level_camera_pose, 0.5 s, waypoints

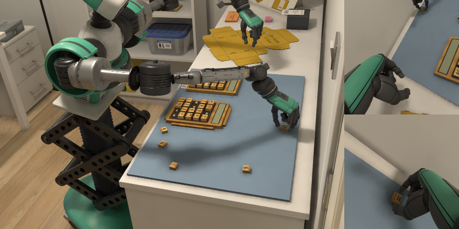R 316 810 1129, 0 100 0, 95 0 -32, 20, tips 14 22 125, 15 71 125, 7 43 74, -10 40 66, -21 39 60. L 267 700 1587, -1 100 1, -60 -1 80, 15, tips 15 -26 124, 15 -68 126, 6 -43 74, -10 -41 65, -21 -39 60. Base. Camera 844, -5 55 84, 100 9 0
R579702532500600500595500468020t500500500i500500500m500500500r500500500l500500500 L567675647499600501440499580015t500500500i500500500m500500500r500500500l500500500 B500500500

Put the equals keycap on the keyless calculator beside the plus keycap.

R579705532500600500595500468000t500511500i500491500
